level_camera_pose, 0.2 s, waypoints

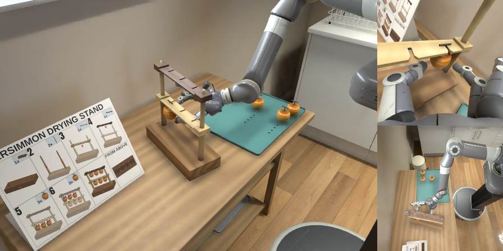R -29 674 1033, -93 37 2, -7 -23 97, 62, tips 0 -44 176, 30 123 158, 0 42 178, -30 124 157. Camera 1622, 0 58 81, 100 -1 0
R493669508407537502493477597062t500500500i500500500m500500500r500500500

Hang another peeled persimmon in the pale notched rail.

R504668513407536501492477597064t500499500m500501500
